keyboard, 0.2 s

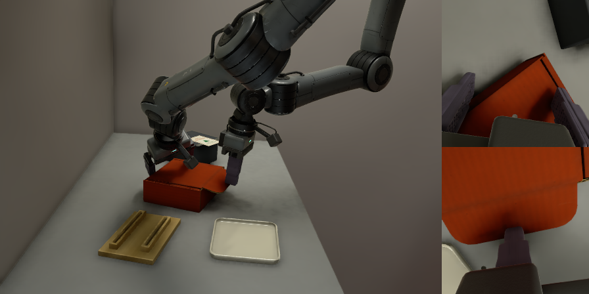R 53 411 1041, -11 99 4, 36 0 93, 0. L -106 414 1118, -2 77 63, 86 -31 41, 94. Base. Camera 475, 2 30 95, 100 -6 0

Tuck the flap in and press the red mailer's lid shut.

R> f1
